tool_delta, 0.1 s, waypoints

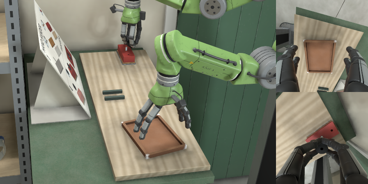R 17 777 1668, 0 100 0, 33 0 94, 0, tips 19 -6 145, 18 5 145, -18 18 147, -18 -19 147. L 118 766 1083, 0 100 0, -90 0 -43, 126, tips 18 74 147, 18 -74 147, -18 -74 147, -18 74 147. Base. Camera 870, 3 52 86, 100 -6 0

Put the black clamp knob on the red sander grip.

R522501504500500500500t500503499i500495498m500490497r500511497 L500500501 B500500500
